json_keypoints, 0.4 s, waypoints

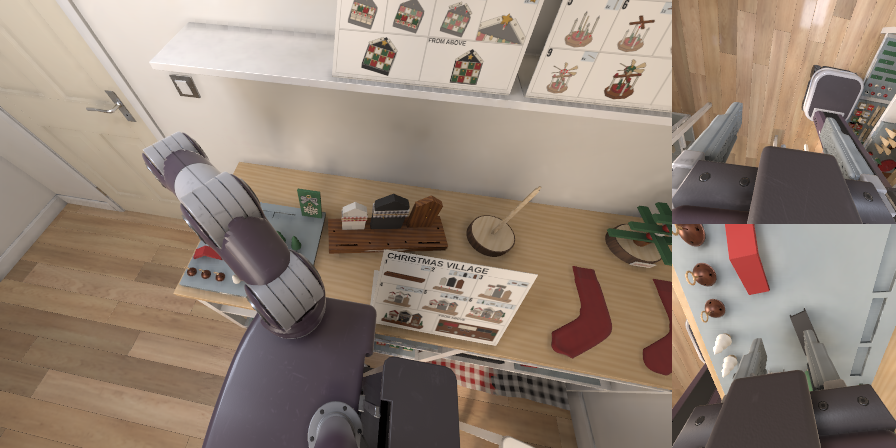R 410 -445 147, -1 -1 -100, 14 -99 1, 46. L 301 454 340, 0 0 -100, 0 -100 0, 94. Base. Head -80 59. Camera -46 -67 962, 9 -51 -86, -98 -17 0
{"right": {"points": [410.8, -443.9, 267.0, 405.5, -412.7, 146.6, 414.7, -478.2, 147.4]}, "left": {"points": [301.0, 453.6, 460.3, 300.8, 396.6, 340.3, 300.8, 510.6, 340.3]}, "base": [0.0, 0.0, 0.000], "head": [-1.396, 1.029]}

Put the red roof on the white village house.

{"right": {"points": [502.8, -399.9, 211.9, 498.8, -368.1, 91.7, 507.7, -433.7, 92.2]}, "left": {"points": [300.7, 453.8, 460.2, 300.4, 396.8, 340.2, 300.4, 510.8, 340.2]}, "base": [-0.1, 0.0, 0.000]}
